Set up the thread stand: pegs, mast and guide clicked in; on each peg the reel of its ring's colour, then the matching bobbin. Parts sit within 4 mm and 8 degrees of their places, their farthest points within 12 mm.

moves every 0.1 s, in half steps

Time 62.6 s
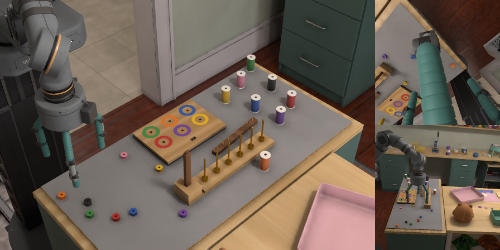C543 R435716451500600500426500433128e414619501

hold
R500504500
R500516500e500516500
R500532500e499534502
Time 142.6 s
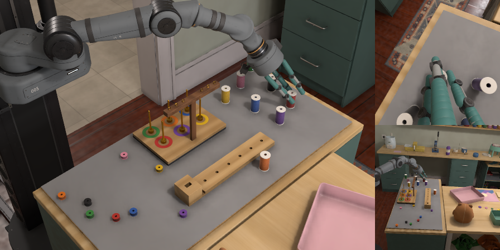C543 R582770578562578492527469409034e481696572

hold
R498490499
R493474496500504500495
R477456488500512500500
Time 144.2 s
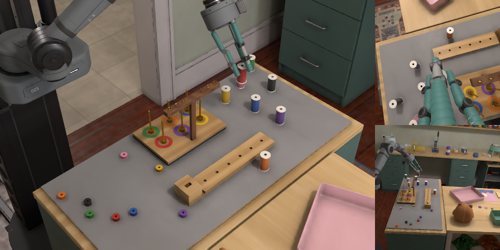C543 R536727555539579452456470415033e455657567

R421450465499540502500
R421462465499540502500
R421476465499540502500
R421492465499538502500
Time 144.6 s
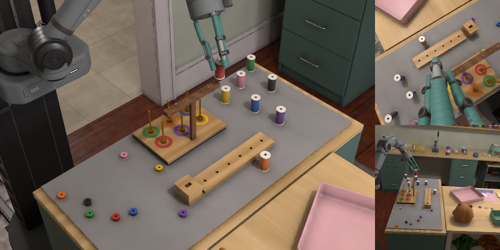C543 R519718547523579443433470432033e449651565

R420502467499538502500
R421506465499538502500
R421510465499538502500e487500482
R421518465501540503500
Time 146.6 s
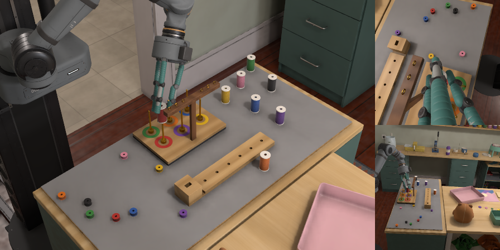C543 R478744530482579441405469489033e445655556

R500528500
R500542500
R500556500
R500562500
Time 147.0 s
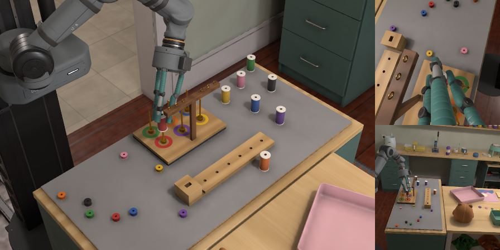C543 R478754530481579441405469489033e447660557

R500558500
R500542500
R500526500
hold
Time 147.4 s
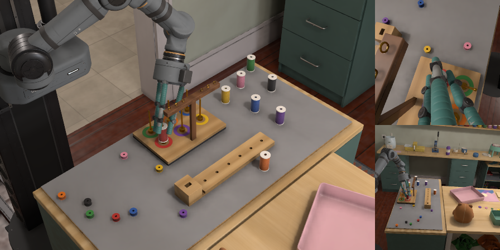C543 R478763530482579441405470489033e450666557

hold
R502502501500500500510
hold
hold
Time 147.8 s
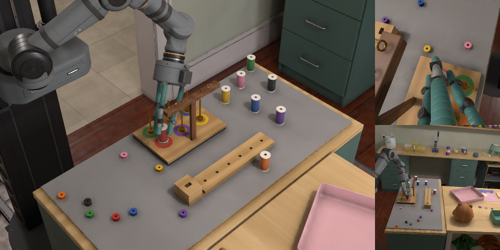C543 R478763530482579441405470489035e450666558

R500500500
hold
hold
hold
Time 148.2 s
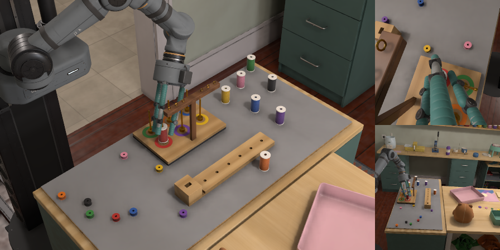C543 R478764530482579441405470489043e450666558

R500486500
R500470500
R500446500
R500426500
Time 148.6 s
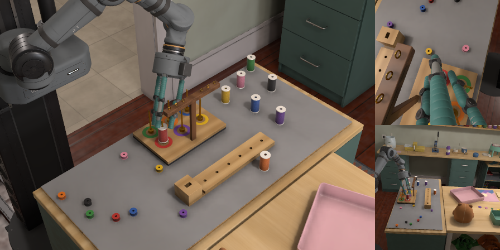C543 R478755530482579441405470489043e448662557

R500414500
R500410500
R504410500497498501500
R512416502497496501503
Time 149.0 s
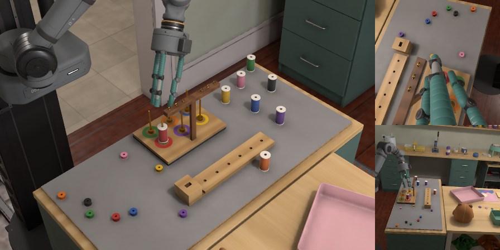C543 R479735530483579441405471487043e442652555

R537430511499486502500
R565450519499476502500
R587470524497468501500
R599484528497464501500
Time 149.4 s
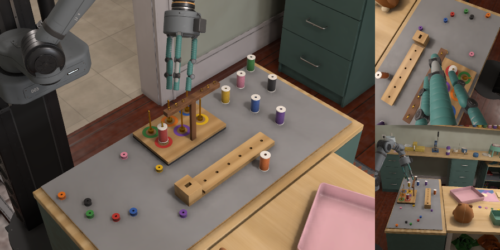C543 R494725534494579439410470469046e444649558

R602492529497462501500
R603498528500462500500
R603506528501460498500
R603516528499460497500e534532518
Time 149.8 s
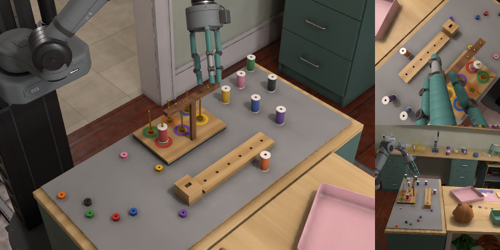C543 R516725540511579440422469445046e453654564

R602528529498460499500e536540517
R601538531500460500500e537540515
R599550530501462498500e537548511
R594558527501464498500
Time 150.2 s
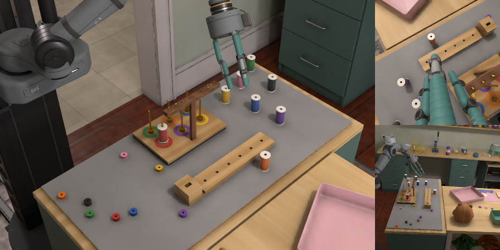C543 R537734547527579444440468426046e462664568

R591566526501464498500
R590570527502464496500
R587570528502466496500
R585570527503466499500
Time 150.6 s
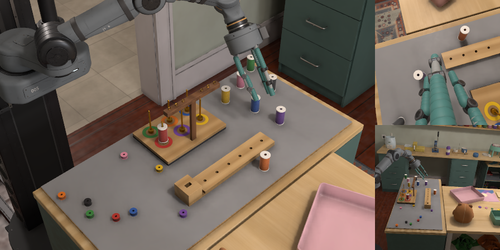C543 R556749552540579453460469414046e471676570

R582566525503468499500
R574558523501470498500
R554542517501478498500
R533526511502486496500
